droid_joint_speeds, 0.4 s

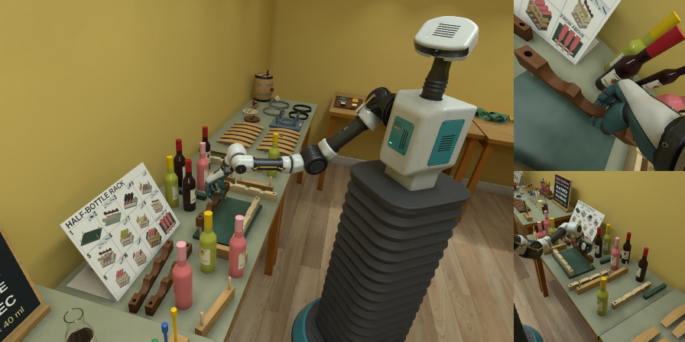R joints 33 15 61 2 -67 25, 577 -400 95, -11 10 -99, 85 -50 -14, 19, tips 15 30 124, 21 64 125, 4 63 125, -12 60 121, -28 60 109. Torso joints 441. Base. Camera 893 770 902, -34 -81 -48, -93 35 7

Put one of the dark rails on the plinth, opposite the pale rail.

[0.01, -0.02, -0.17, 0.00, 0.17, 0.00, 0.96, 0.000, 0.000, 0.000, 0.000, 0.000, 0.000, 0.000, 0.000, 0.000, 0.000, 0.000, 0.000, 0.000, 0.000, 0.000, 0.000, 0.000, 0.000, 0.000]
